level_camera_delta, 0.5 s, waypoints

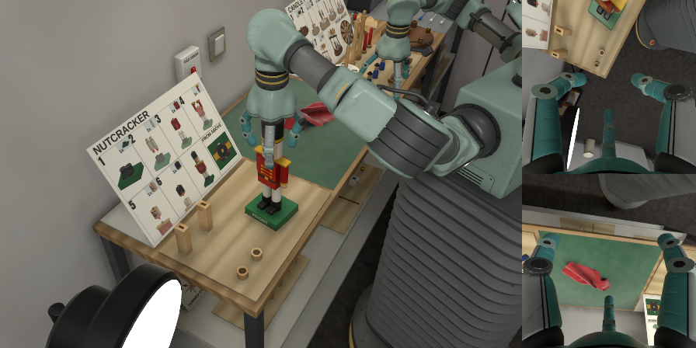R 355 689 1167, 0 100 0, -80 0 -60, 142, tips 0 -82 147, 71 41 147, -71 41 147. L 17 574 727, 0 100 1, 91 0 42, 74, tips 0 45 146, 39 -23 147, -39 -23 147. Base. Camera 931, 0 66 75, 100 1 0

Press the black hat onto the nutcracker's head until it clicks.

done
